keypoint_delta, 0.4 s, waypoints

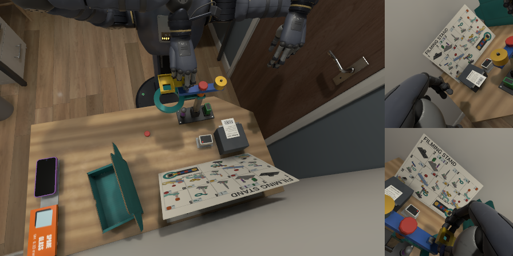R 39 488 363, 0 100 -3, 23 -3 -97, 23, tips 15 26 124, 24 64 125, 6 64 125, -10 42 56, -22 42 51. L 340 451 465, 0 100 0, 11 0 99, 56, tips 15 -11 124, 24 -82 126, 6 -82 125, -10 -40 66, -21 -39 60. Base. Camera 784, 11 92 36, 99 -12 0

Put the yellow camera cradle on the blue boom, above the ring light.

R508515504505499487498500515t500524492i498488496m500486494r500501499l501499501 L499500500501499504499499496t500501500i500500500m500500500r500500499l500500500
